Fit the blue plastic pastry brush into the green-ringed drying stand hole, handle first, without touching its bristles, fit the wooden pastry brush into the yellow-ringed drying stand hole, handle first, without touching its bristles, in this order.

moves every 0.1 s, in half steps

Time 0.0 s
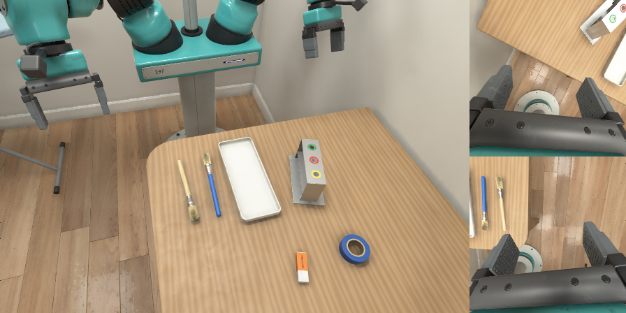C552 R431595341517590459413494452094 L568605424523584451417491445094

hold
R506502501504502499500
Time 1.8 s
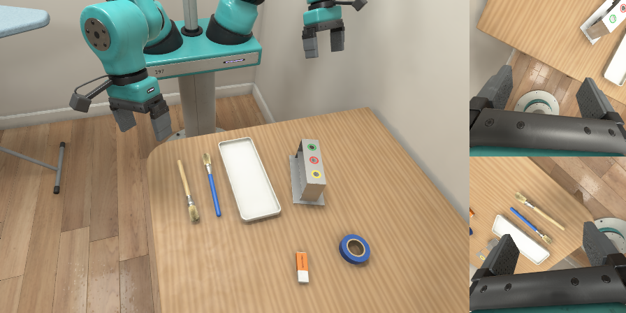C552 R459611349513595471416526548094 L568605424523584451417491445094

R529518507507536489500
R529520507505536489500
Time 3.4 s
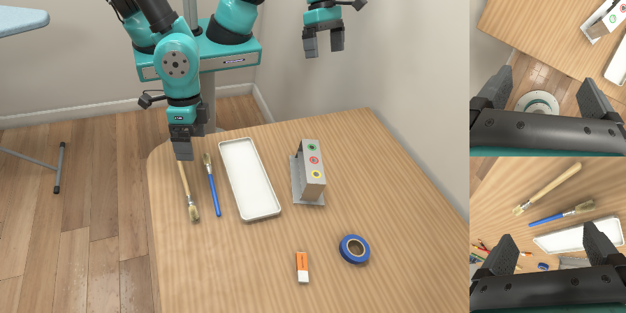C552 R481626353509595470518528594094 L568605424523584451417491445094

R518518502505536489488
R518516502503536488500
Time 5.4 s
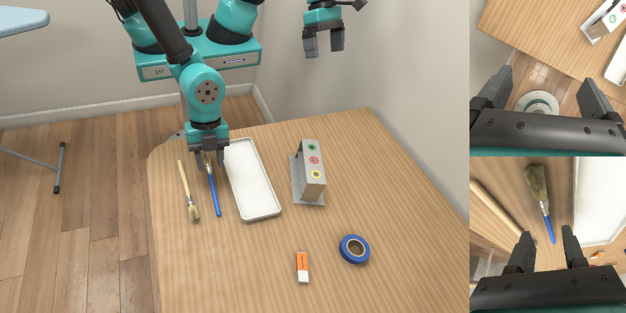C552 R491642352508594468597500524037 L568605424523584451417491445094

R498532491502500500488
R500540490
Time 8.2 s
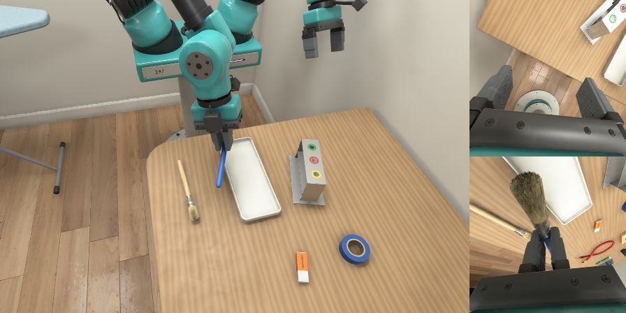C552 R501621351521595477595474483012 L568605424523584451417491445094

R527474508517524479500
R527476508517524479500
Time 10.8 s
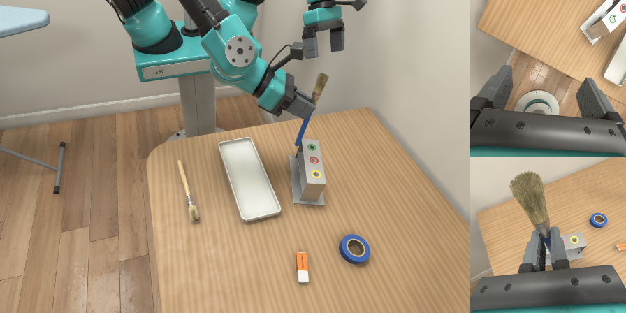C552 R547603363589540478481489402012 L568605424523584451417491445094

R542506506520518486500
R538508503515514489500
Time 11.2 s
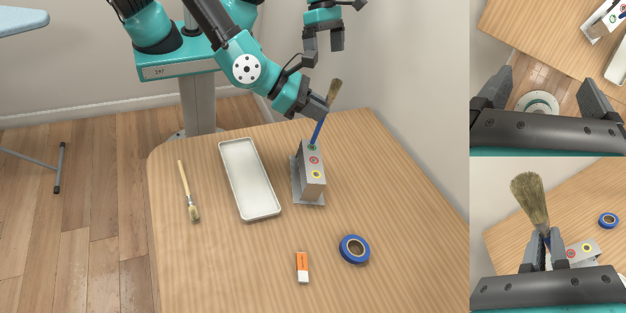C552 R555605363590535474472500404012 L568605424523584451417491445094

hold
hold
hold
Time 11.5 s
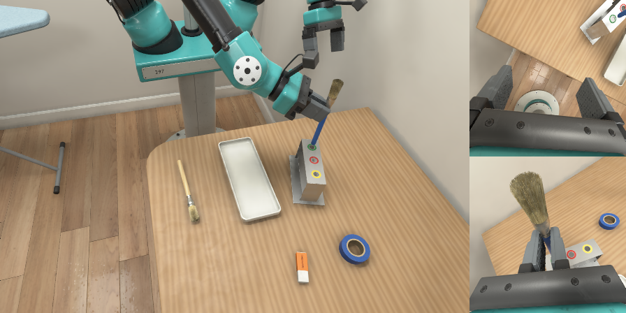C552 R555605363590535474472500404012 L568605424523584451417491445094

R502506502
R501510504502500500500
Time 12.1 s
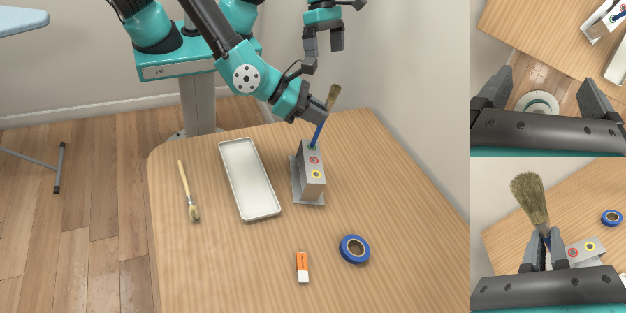C552 R556608364590536474472501404012 L568605424523584451417491445094

R500516500
R500520500
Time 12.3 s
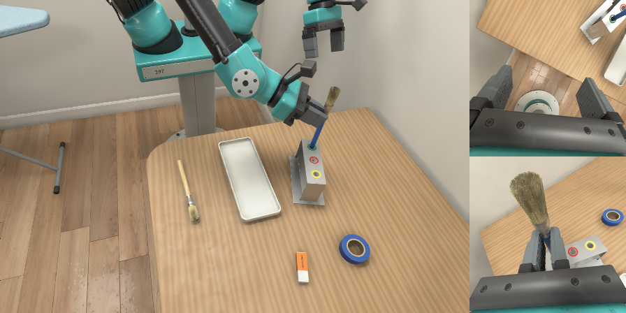C552 R556610364590535474472501404012 L568605424523584451417491445094

R500528500
R500532500
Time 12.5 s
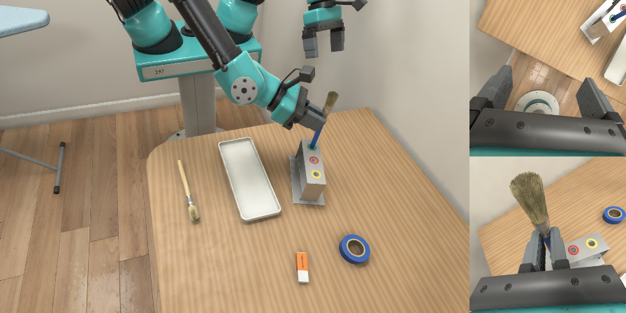C552 R556613364590536474472501404012 L568605424523584451417491445094

R500536500
R500536500
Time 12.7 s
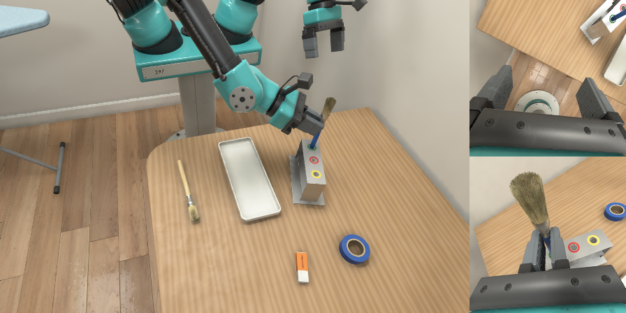C552 R556618364590536474472501404012 L568605424523584451417491445094

R500536500
R500534500
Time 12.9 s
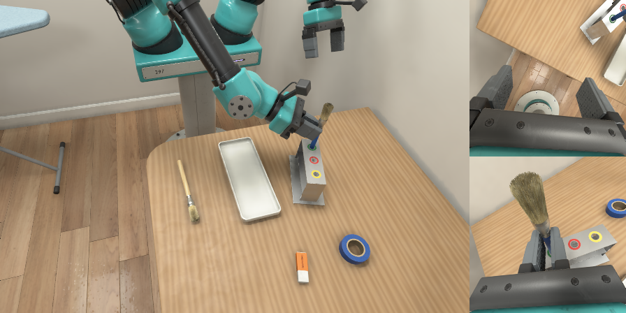C552 R556621364590536474472501404012 L568605424523584451417491445094

R500532500
R500528500
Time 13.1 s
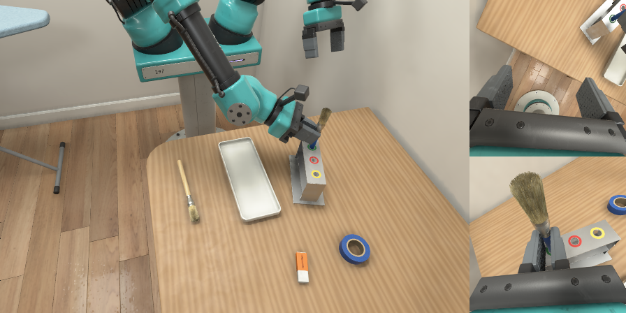C552 R556625364590536474472501404012 L568605424523584451417491445094

R500526500
R500520500
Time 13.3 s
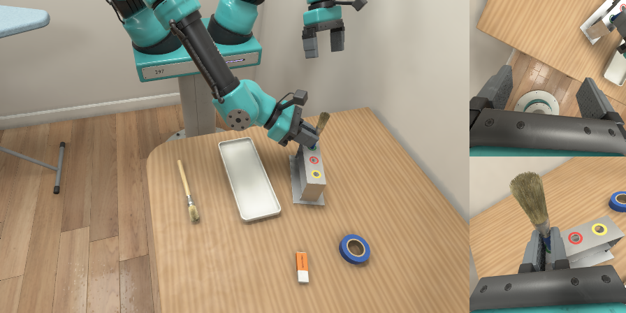C552 R556627364590536474472501404012 L568605424523584451417491445094

hold
hold
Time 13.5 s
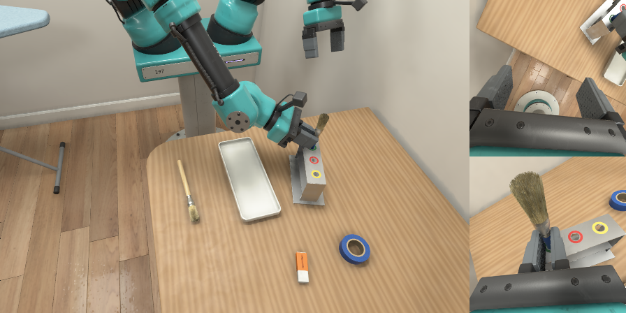C552 R556628363590535474472501404012 L568605424523584451417491445094

hold
R500502500500500502516
hold
R500502500500500500500
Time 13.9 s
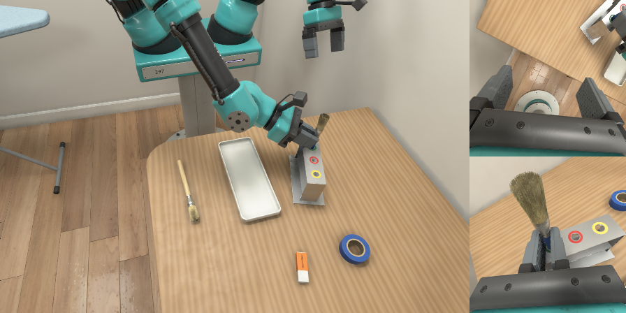C552 R556628363590536474472500404012 L568605424523584451417491445094

hold
hold
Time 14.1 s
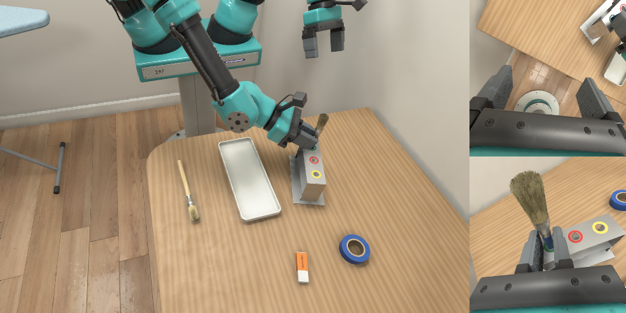C552 R556628363590536474472501404022 L568605424523584451417491445094

hold
hold
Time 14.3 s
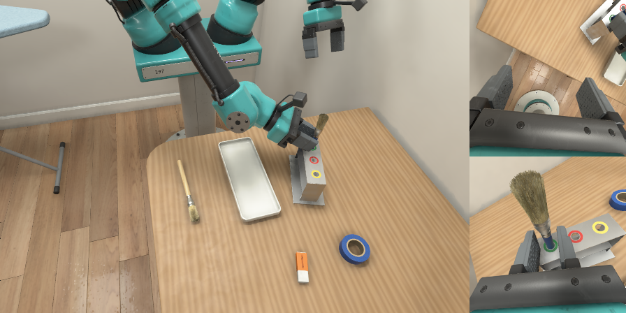C552 R556628363590536474472501404028 L568605424523584451417491445094

hold
hold
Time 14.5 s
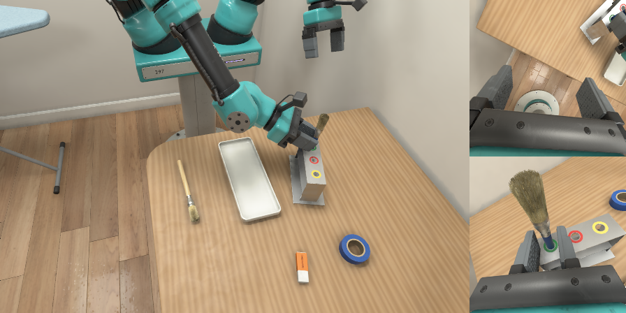C552 R556628363590536474472501404028 L568605424523584451417491445094

hold
hold
hold
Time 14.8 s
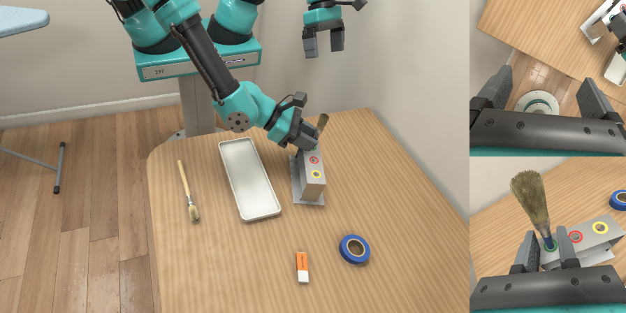C552 R556628363590536474472501404028 L568605424523584451417491445094

hold
R476494507502502502500
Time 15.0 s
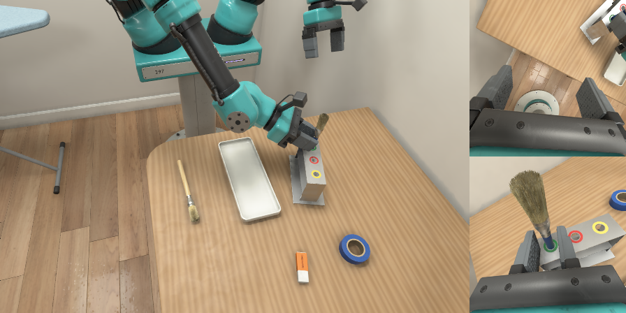C552 R556628363590536474472501404028 L568605424523584451417491445094

R450486513505504505500
R430482511509510512500
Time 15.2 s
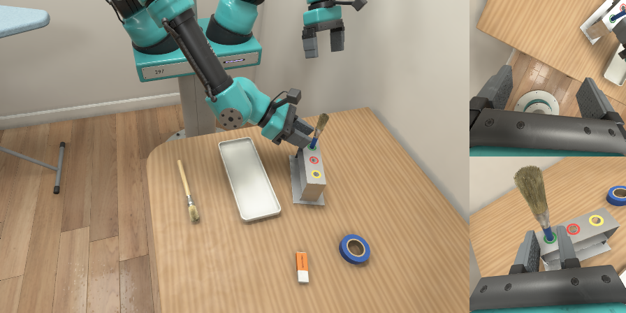C552 R550627365589538473471501404028 L568605424523584451417491445094

R421484502512516519500
R430488494511518525500
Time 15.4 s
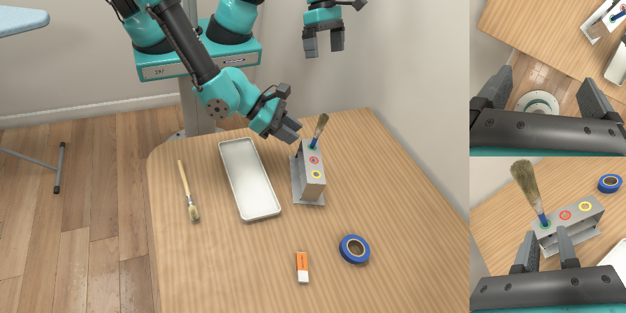C552 R542625365584545470465503407028 L568605424523584451417490445094

R443494491512520529500
R450498486512522529500
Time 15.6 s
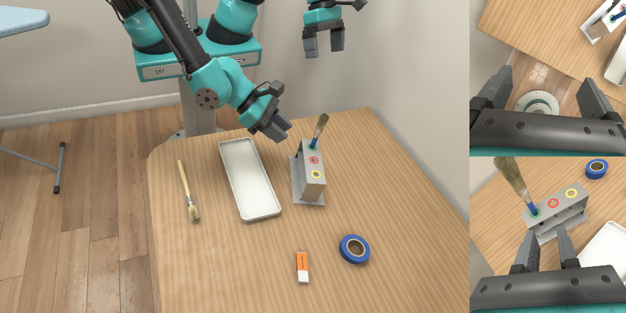C552 R535624364576555466457503410028 L568605424523584451417491445094

R451498482512522529500
R450500478514522530500
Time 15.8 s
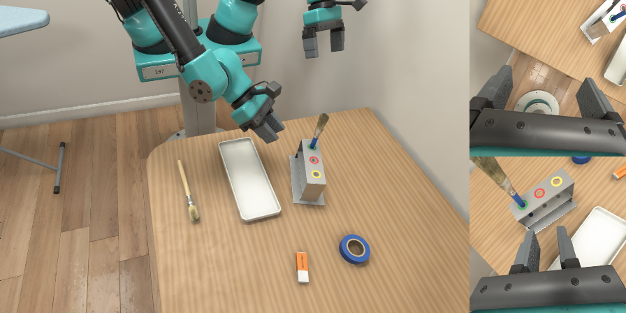C552 R530624362567564463450502414028 L568605424523584451417491445094

R448502476514522528500
R444504475515522526500
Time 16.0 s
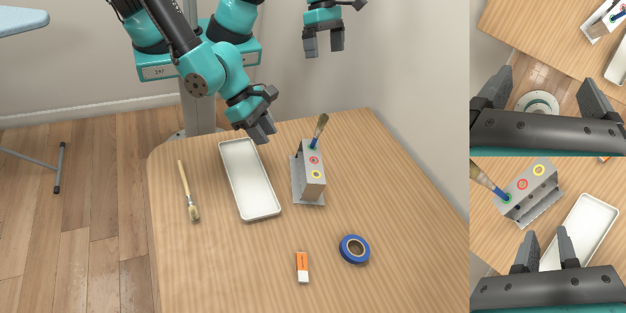C552 R524624360556573461443501418028 L568605424523584451417491445094

R443504472517524526505
R443504470519524525500
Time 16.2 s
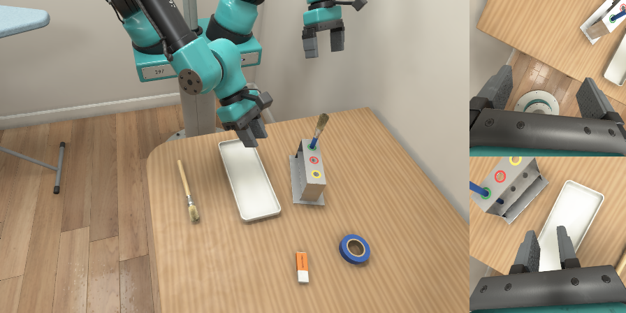C552 R517625357545581462435500424030 L568605424523584451417491445094

R441506470519522523507
R439508470519522523500
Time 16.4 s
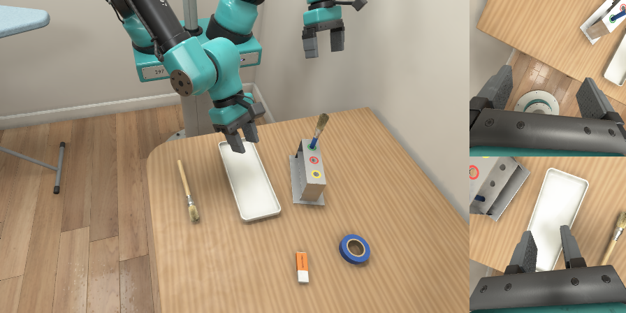C552 R511625354535587465429499429037 L568605424523584451417491445094

R441510470522524521505
R441514470522524519500
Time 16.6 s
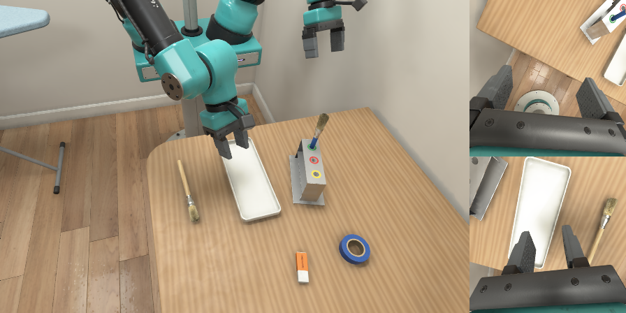C552 R504626350524592469423499436042 L568605424523584451417491445094

R441514470522522519504
R443516470525522518500
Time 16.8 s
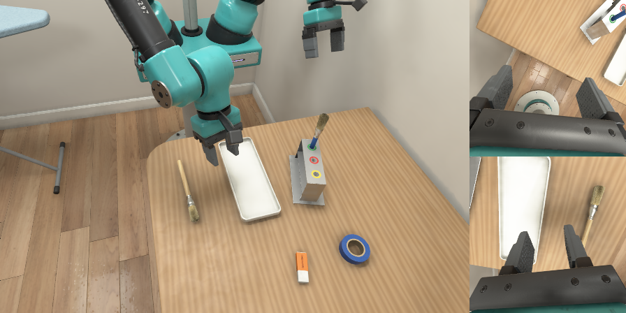C552 R498628347515596476418498443046 L568605424523584451417491445094

R447518473527522516500
R446522475527522515500
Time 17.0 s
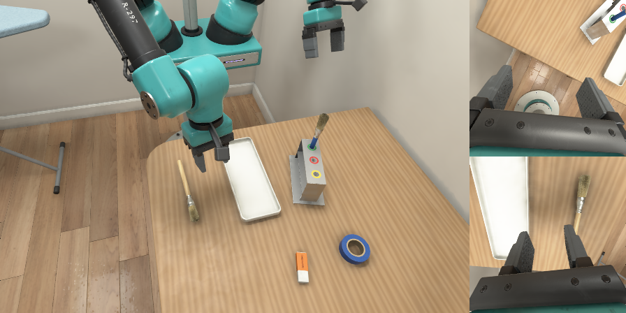C552 R492630344507599485413499450046 L568605424523584451417491445094

R446524475526522512500
R450532476526520510500
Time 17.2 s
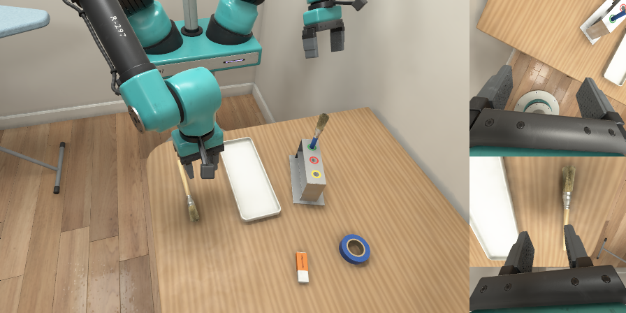C552 R486632341502600495410499457046 L568605424523584451417491445094

R455538479524516510500
R468540487517512508500
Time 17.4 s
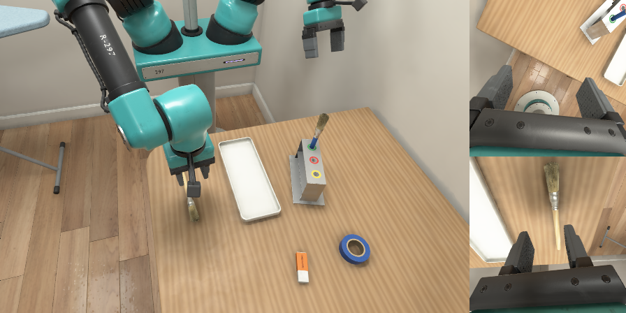C552 R481637339498600505407500463046 L568605424523584451417491445094

R481536492511508505500
R492522498
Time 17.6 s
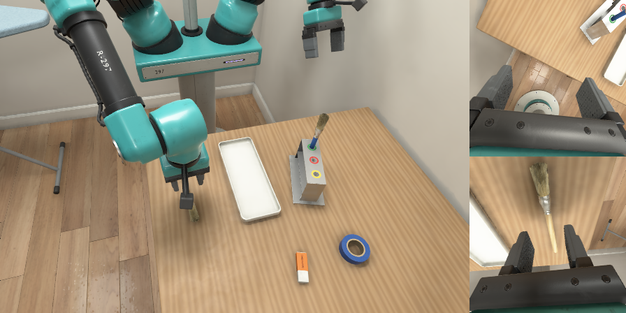C552 R479641338497599509406500466046 L568605424523584451417491445094

R496508499
hold
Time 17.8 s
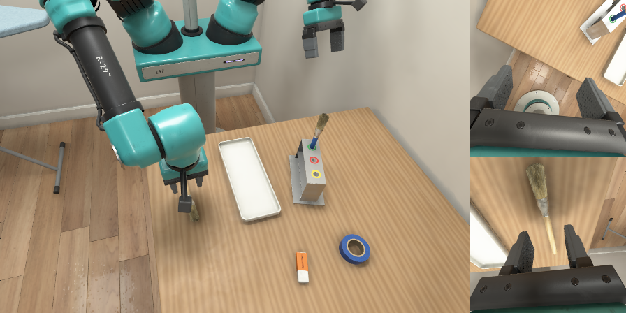C552 R478642338496599510406500467046 L568605424523584451417491445094

hold
R502518502500500500491
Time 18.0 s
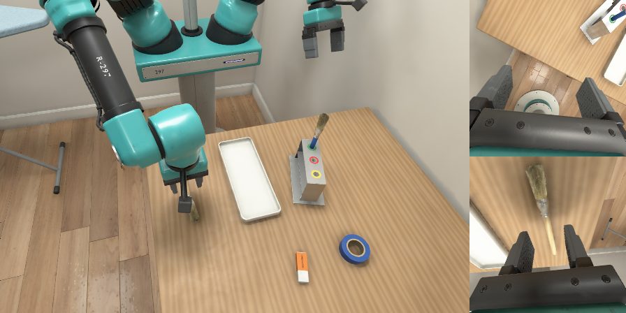C552 R478642338496599510406500467046 L568605424523584451417491445094

R501536504500500500482
R501542504
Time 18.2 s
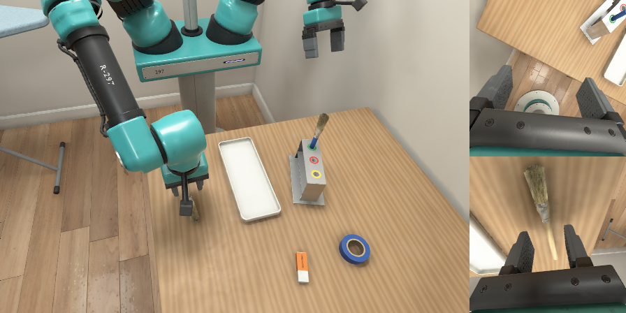C552 R478647338496599510406500466046 L568605424523584451417491445094

R501540504
R499536504
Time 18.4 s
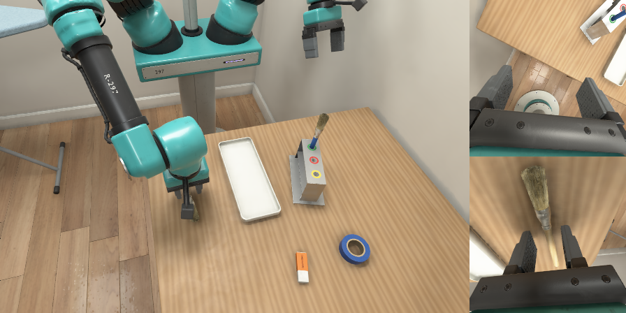C552 R478651339496599510406500467034 L568605424523584451417491445094

R498526502
R500516502
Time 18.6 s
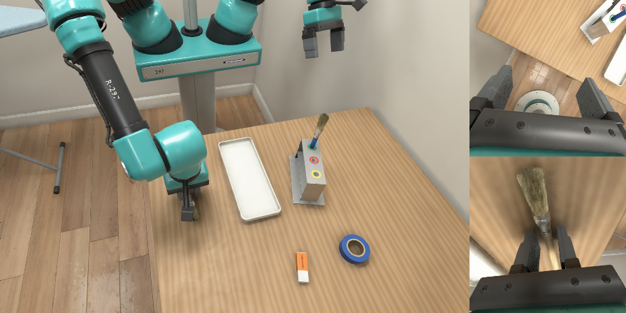C552 R478654339496599510406500467028 L568605424523584451417491445094

R500508500
R500504500
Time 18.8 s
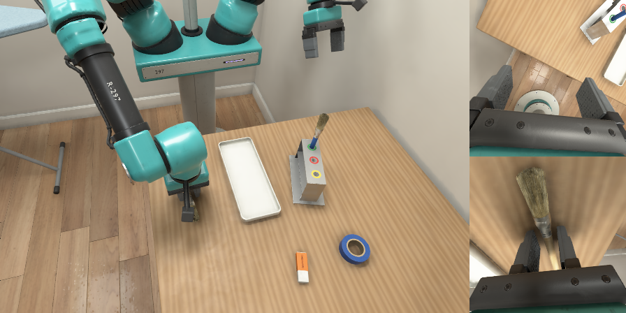C552 R478654339496599510406500467028 L568605424523584451417491445094

hold
hold
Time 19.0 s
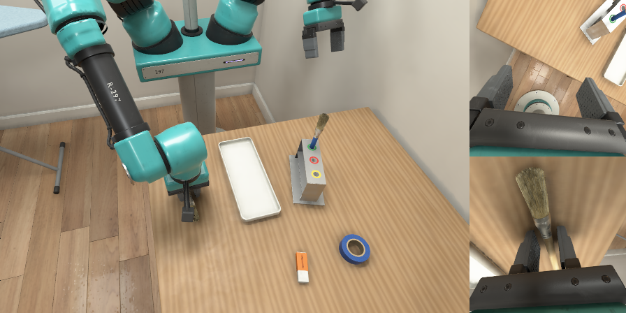C552 R478654339496599510406500467028 L568605424523584451417491445094

R500498500500500500472
hold
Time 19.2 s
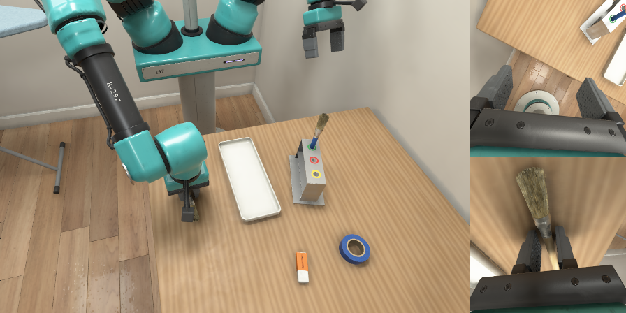C552 R478654339496599510406500467019 L568605424523584451417491445094

hold
hold
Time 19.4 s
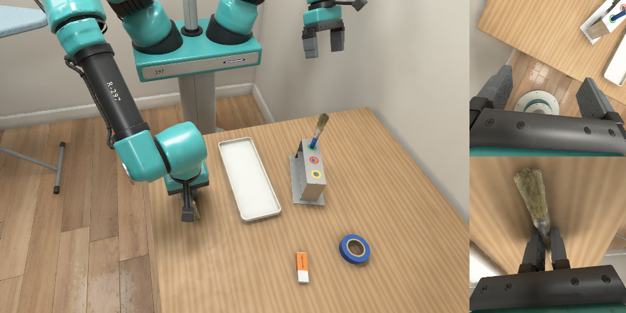C552 R478654339496599510406500467012 L568605424523584451417491445094

hold
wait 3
R500482500498500500500
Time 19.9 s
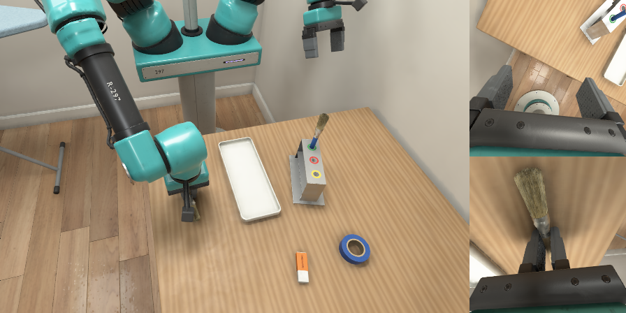C552 R478654339496599510406500467012 L568605424523584451417491445094

R502458498494498499500
R509430498487496495500
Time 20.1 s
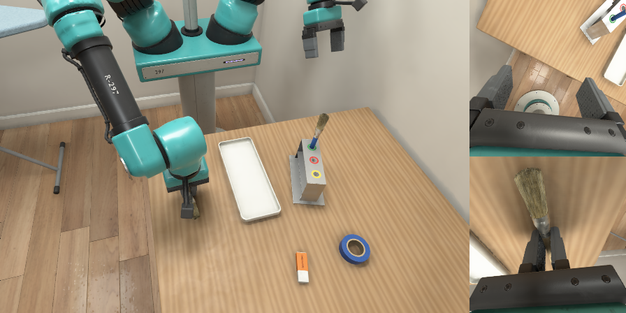C552 R478650339497600508406500466012 L568605424523584451417491445094

R515416497479494491500
R523416497474492490500
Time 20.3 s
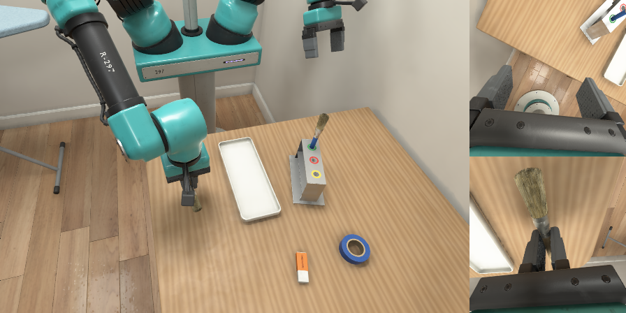C552 R480640339500600500407500464012 L568605424523584451417491445094

R527430498472490489500
R531440497470488487500
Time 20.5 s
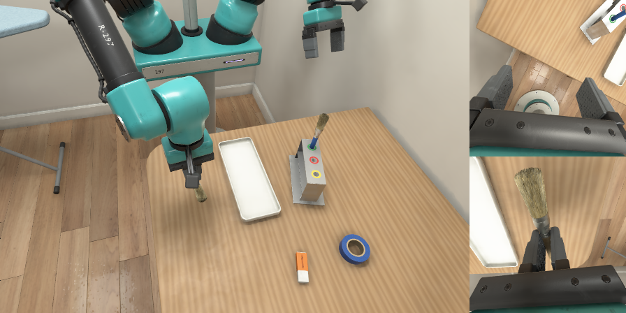C552 R483633339504599489408499460012 L568605424523584451417491445094

R531448497471488485500
R535454498471486483500
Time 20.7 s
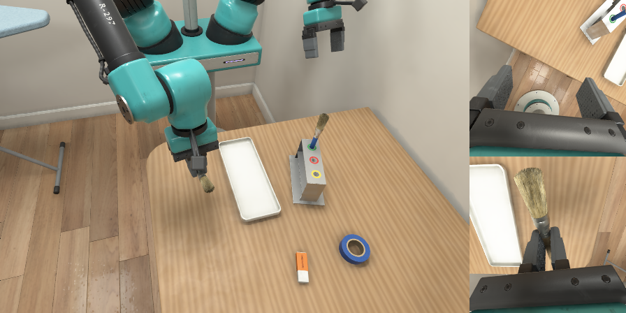C552 R486627338510597478410500456012 L568605424523584451417491445094

R537458498471486483500
R543462500473486484500
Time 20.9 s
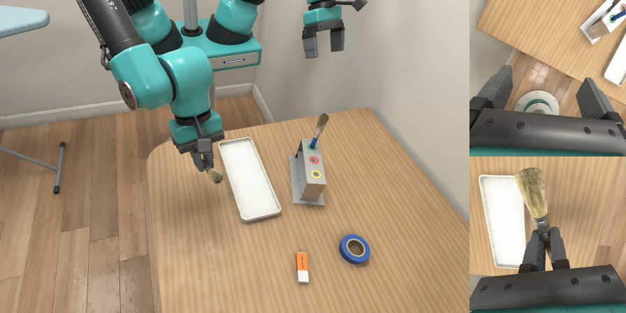C552 R491622338518593468413500451012 L568605424523584451417491445094

R547462501473486482500
R547466501473484482500
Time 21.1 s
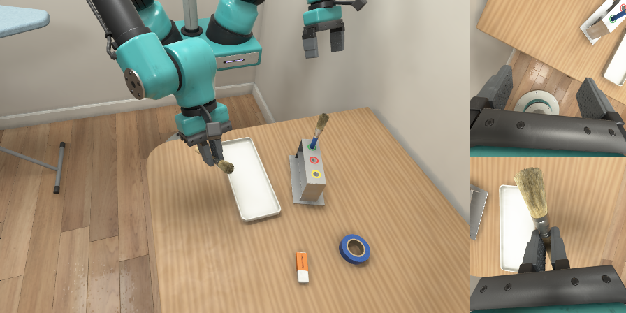C552 R496618338526588460416501447012 L568605424523584451417491445094

R551466501476484480500
R556470505476484480500
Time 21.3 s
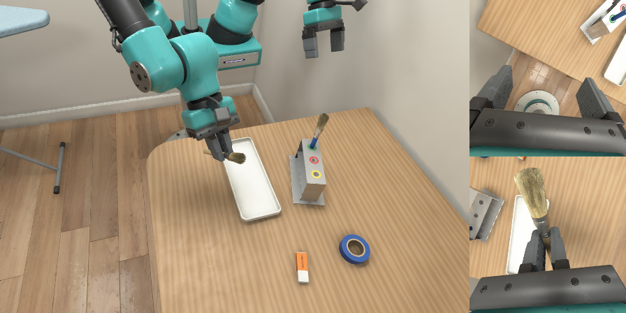C552 R501614338535582454419502441012 L568605424523584451417491445094

R557472503476482480500
R561474504478482479500
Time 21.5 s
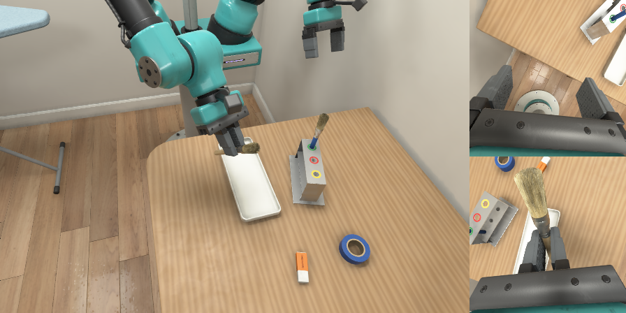C552 R508611339544574449423502436012 L568605424523584451417491445094

R561478504479482477500
R562480506479482477500
